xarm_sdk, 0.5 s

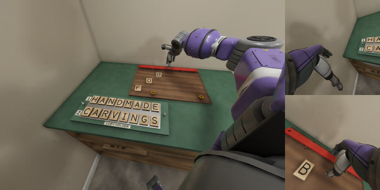R 521 -618 83, 0 1 -100, 66 -75 0, 60, tips 15 9 125, 24 84 126, 6 85 126, -10 40 65. L 445 221 247, 0 0 -100, -100 0 0, 96, tips 15 12 123, 21 -106 124, 4 -106 125, -13 -107 122. Base. Head -40 47. Camera 152 -51 448, 52 -44 -73, -64 -76 0
right.set_servo_cartesian([520.6, -617.6, 83.1, -179.8, -0.5, 41.3])
right.set_gripper_position(535)
right.move_thumb(14.9, 8.9, 124.5)
right.move_index(23.9, 84.0, 125.5)
right.move_middle(6.4, 84.6, 125.6)
right.move_ring(-9.8, 40.2, 65.5)
left.set_servo_cartesian([444.8, 221.4, 247.2, 179.9, 0.0, -90.0])
left.set_gripper_position(850)
left.move_thumb(15.0, 12.0, 123.1)
left.move_index(21.1, -105.7, 124.2)
left.move_middle(4.0, -106.2, 125.3)
left.move_ring(-12.6, -106.9, 121.5)
base.move(0.0, 0.0, 0.0)
head.move(-40.1, 47.1)

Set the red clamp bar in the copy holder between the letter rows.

right.set_servo_cartesian([541.7, -641.8, 72.3, -179.8, -0.5, 41.3])
right.set_gripper_position(425)
right.move_thumb(15.0, 15.6, 124.5)
right.move_index(23.8, 77.9, 125.5)
right.move_middle(6.4, 77.7, 125.2)
right.move_ring(-9.8, 40.2, 65.6)
left.set_servo_cartesian([444.9, 221.5, 247.1, 179.9, 0.0, -90.0])
base.move(0.1, 0.1, 0.0)
